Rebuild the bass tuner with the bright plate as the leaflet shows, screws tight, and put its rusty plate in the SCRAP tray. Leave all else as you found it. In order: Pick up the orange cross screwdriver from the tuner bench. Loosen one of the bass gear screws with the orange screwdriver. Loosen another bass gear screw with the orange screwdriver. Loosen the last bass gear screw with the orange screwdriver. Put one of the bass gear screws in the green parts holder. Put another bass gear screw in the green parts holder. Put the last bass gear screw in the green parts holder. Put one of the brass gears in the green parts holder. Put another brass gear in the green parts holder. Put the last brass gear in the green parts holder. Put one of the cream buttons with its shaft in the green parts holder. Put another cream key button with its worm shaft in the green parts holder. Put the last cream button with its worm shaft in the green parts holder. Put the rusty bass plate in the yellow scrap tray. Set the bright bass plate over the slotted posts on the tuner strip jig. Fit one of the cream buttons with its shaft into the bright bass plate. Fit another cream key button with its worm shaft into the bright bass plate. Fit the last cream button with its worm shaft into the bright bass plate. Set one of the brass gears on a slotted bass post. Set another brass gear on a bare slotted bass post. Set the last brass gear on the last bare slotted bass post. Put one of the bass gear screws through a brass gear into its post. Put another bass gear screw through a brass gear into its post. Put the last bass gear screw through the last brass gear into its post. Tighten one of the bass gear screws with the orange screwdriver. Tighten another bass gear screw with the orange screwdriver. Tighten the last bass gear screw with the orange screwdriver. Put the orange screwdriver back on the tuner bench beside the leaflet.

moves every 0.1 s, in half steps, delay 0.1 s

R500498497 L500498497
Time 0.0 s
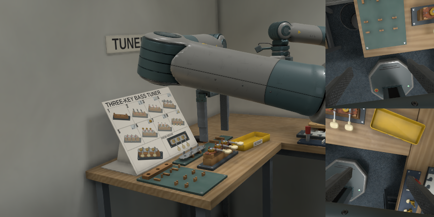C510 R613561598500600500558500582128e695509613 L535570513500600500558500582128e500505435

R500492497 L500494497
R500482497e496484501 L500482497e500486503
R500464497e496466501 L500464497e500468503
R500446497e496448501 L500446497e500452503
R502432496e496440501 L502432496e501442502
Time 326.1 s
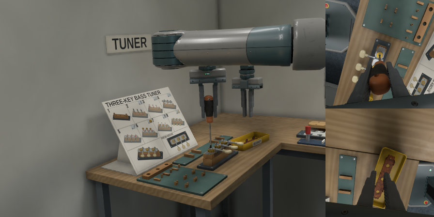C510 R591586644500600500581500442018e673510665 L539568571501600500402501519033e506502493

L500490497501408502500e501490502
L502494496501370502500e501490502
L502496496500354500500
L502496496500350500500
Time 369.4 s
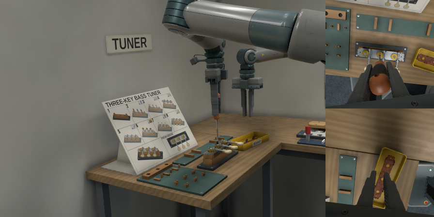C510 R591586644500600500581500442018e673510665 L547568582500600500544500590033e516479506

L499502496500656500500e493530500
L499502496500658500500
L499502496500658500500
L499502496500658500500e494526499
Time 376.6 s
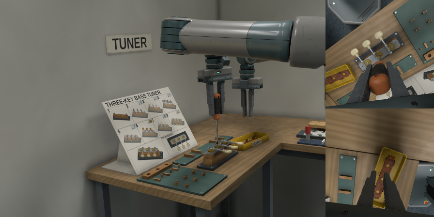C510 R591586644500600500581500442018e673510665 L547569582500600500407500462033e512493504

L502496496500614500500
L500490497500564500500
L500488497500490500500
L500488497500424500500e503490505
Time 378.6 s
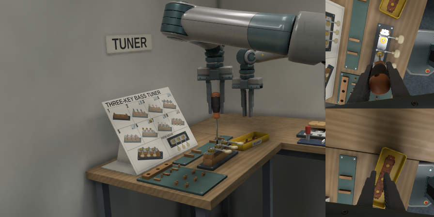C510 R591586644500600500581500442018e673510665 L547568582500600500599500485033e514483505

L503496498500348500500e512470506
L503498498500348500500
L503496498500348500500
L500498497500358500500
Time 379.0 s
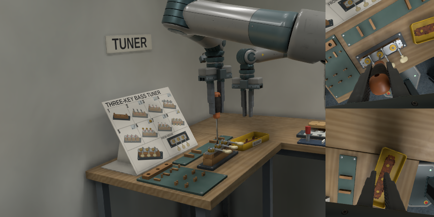C510 R591586644500600500581500442018e673510665 L547567582500600499577500564033e515479506

L500498497500374500500e511476505
L500502497500412500500
L502508496500450500500
L503510498
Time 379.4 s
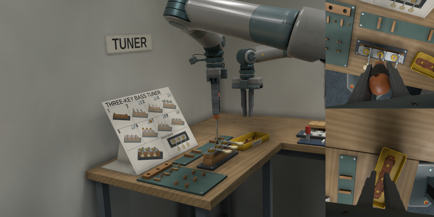C510 R591586644500600500581500442018e673510665 L547568582501600499522501598033e517475506

hold
hold
L499502496500500500500
hold
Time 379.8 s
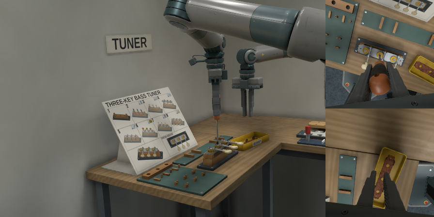C510 R591586644500600500581500442018e673510665 L547569582500600499517500599033e517475507

hold
L502502496
L502502496500518500500
L502502496501564502500
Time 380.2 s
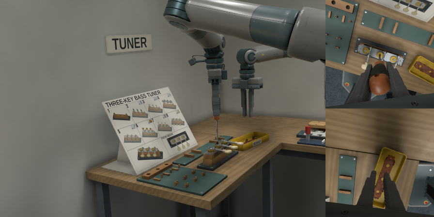C510 R591586644500600500581500442018e673510665 L547569582501600500517500599033e517475506

L501502494500608500500e492530503
L501502494500640500500
L499502496500652500500e490534500
L499502496500656500500
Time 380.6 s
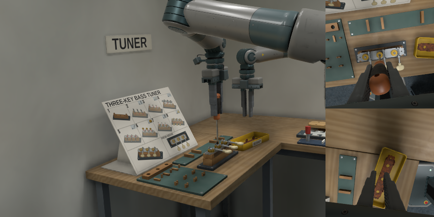C510 R591586644500600500581500442018e673510665 L547569582500600500567500574033e516478506

L499502496500656500500
L498502497500656500500e493530500
L498502497500658500500
L498502497501658502500
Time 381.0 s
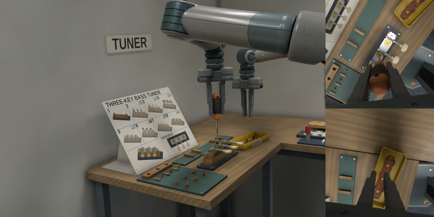C510 R591586644500600500581500442018e673510665 L547569582500600500600500498033e514483505

L499502496501658502500e495530503
L500502497501656502500
L499502498501656502500
L499502498501656502500e498524504
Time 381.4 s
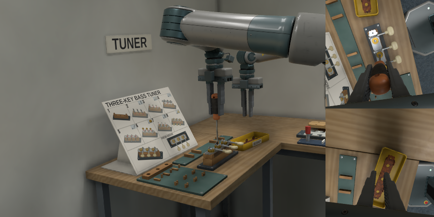C510 R591586644500600500581500442018e673510665 L547569582500600500563500422033e513487504

L499502498501658502500
L499502498501658502500
L502502499500656500500e500522507
L502502499500654500500
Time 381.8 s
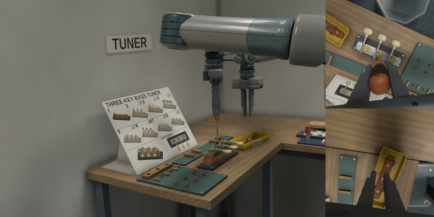C510 R591586644500600500581500442018e673510665 L547569582500600500481500402033e512490504

L502502499500652500500
L502502499501654502500e500518503
L500502497501656502500
L502502496500656500500
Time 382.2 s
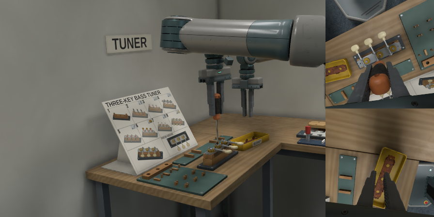C510 R591586644500600500581500442018e673510665 L547569582500600500414500449033e512493505

L502500496500642500500e500516503
L502494496500600500500
L500490497500540500500
L500488497500464500500e502488499
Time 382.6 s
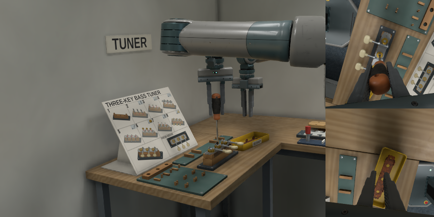C510 R591586644500600500581500442018e673510665 L547569582500600500402500517033e512495505

L500490497500404500500e503486500
L499494496500368500500e502486499
L500496497500354500500
L498496497501350502500e503484500
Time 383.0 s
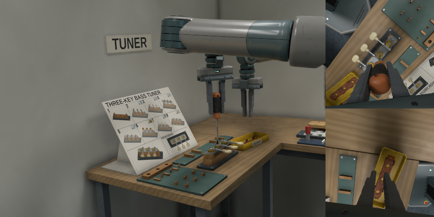C510 R591586644500600500581500442018e673510665 L547568582500600500405500469033e512493505

L499498496501348502500
L499498496501348502500
L501498494500348500500e504482502
L499496496500348500500
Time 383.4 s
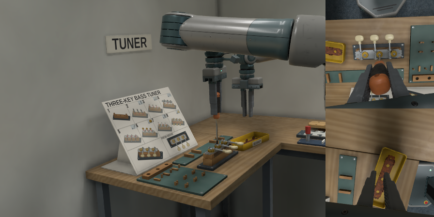C510 R591586644500600500581500442018e673510665 L547568582500600500460500408033e512490504

L501496494500348500500
L502498496500348500500e506482505
L502498496500348500500
L502498496500348500500
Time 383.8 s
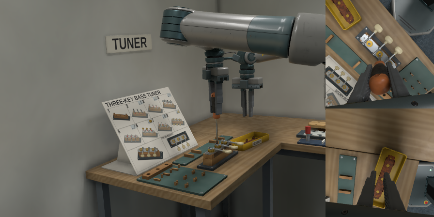C510 R591586644500600500581500442018e673510665 L547568582500600500542500409033e513487505

L502498496500348500500e508478504
L502498496500348500500
L502498496500348500500
L502496496500348500500e509472503
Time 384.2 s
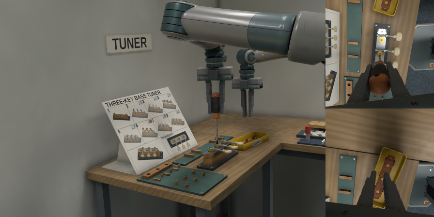C510 R591586644500600500581500442018e673510665 L547568582500600499596500472033e514483505

L503496498500348500500
L502496496500348500500
L503496498500348500500e513472508
L502498496500352500500
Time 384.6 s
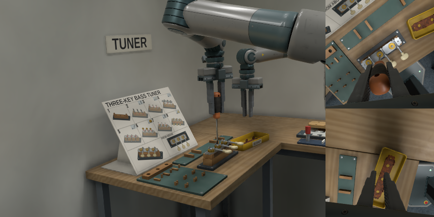C510 R591586644500600500581500442018e673510665 L547568582500600499584500554033e516479506

L503498498500364500500
L502500499500388500500
L502506499501428502500e510486508
L500510497501462502500
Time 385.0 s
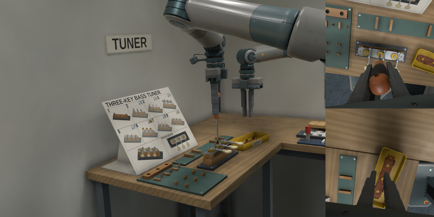C510 R591586644500600500581500442018e673510665 L547568582501600499527501596033e517474506

hold
hold
hold
hold
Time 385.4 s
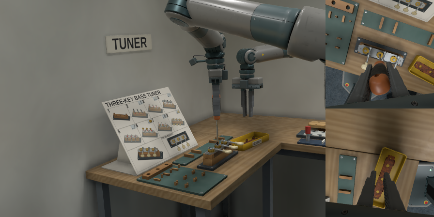C510 R591586644500600500581500442018e673510665 L547569582500600500517500599033e518473507

L499502496500548500500
L499502496500598500500
L499502496500638500500e486538498
L499502496500652500500
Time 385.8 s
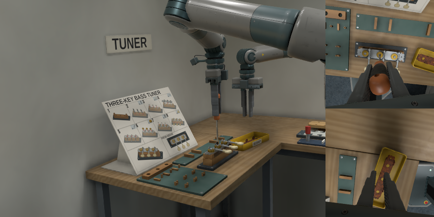C510 R591586644500600500581500442018e673510665 L547569582500600500545500590033e517475506

L499502496500654500500
L499502496500656500500e490534500
L498502497500656500500
L498502497500658500500
